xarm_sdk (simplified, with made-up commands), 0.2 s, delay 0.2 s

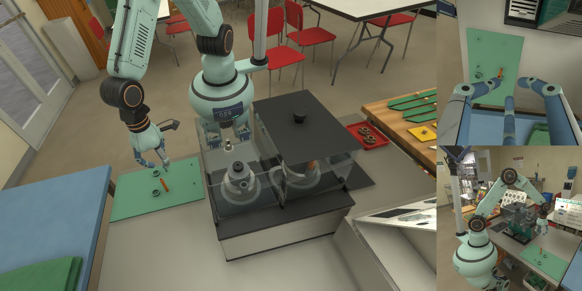R 380 -296 931, -1 1 -100, 92 -38 -1, 35, tips 0 -26 146, 22 13 146, -22 13 147. Base. Camera 868 -132 1418, -71 5 -70, 21 97 -15
arm.set_servo_cartesian([380.2, -296.0, 931.4, -179.5, -0.2, 67.5])
arm.set_gripper_position(211)
arm.move_thumb(0.0, -25.8, 146.5)
arm.move_index(22.4, 12.7, 146.5)
arm.move_middle(-21.8, 13.1, 146.7)
base.move(0.0, 0.0, 0.0)

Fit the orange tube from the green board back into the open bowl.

arm.set_servo_cartesian([355.1, -333.4, 838.7, -180.0, 0.2, 97.0])
arm.move_index(22.5, 12.1, 146.4)
arm.move_middle(-21.5, 13.5, 146.8)
base.move(-0.2, 0.0, 0.0)
